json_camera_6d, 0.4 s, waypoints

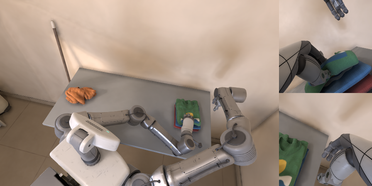R 482 81 1089, -17 70 69, 35 -61 71, 43, tips 14 21 134, 25 80 135, 7 80 135, -11 80 132. L 332 188 1169, 14 -5 99, -18 98 8, 3, tips 18 -46 132, 24 -65 135, 7 -65 135, -11 -60 132. Base. Camera 1104, 1 -62 -79
{"right": {"position": [0.482, 0.081, 1.089], "rotation": [-0.921, -0.364, 0.141, 0.351, -0.614, 0.707], "gripper": 0.043, "thumb": [0.014, 0.021, 0.134], "index": [0.025, 0.080, 0.135], "middle": [0.007, 0.080, 0.135], "ring": [-0.011, 0.080, 0.132]}, "left": {"position": [0.332, 0.188, 1.169], "rotation": [0.974, 0.184, -0.129, -0.175, 0.982, 0.076], "gripper": 0.003, "thumb": [0.018, -0.046, 0.132], "index": [0.024, -0.065, 0.135], "middle": [0.007, -0.065, 0.135], "ring": [-0.011, -0.060, 0.132]}, "base": [0.000, 0.000, 0.000]}

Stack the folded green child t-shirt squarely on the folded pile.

{"right": {"position": [0.482, 0.081, 1.089], "rotation": [-0.921, -0.364, 0.141, 0.351, -0.614, 0.707], "gripper": 0.043, "thumb": [0.014, 0.021, 0.134], "index": [0.025, 0.080, 0.135], "middle": [0.007, 0.080, 0.135], "ring": [-0.011, 0.080, 0.132]}, "left": {"position": [0.330, 0.195, 1.164], "rotation": [0.974, 0.184, -0.131, -0.175, 0.981, 0.078], "gripper": 0.000, "thumb": [0.021, -0.072, 0.119], "index": [0.022, -0.045, 0.127], "middle": [0.006, -0.053, 0.130], "ring": [-0.011, -0.059, 0.132]}, "base": [0.000, 0.000, 0.000]}
